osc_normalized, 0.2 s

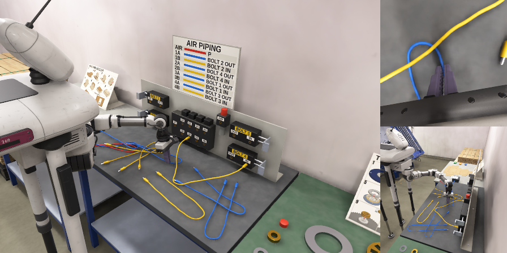R 727 15 866, 5 -20 -98, -96 -27 1, 5. Base. Camera -150 -853 1705, 69 57 -46, 65 -76 4

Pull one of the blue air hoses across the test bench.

[-0.137, 0.028, 0.071, 0.000, 0.000, 0.000, 1.00, 0.000, 0.000, 0.000]
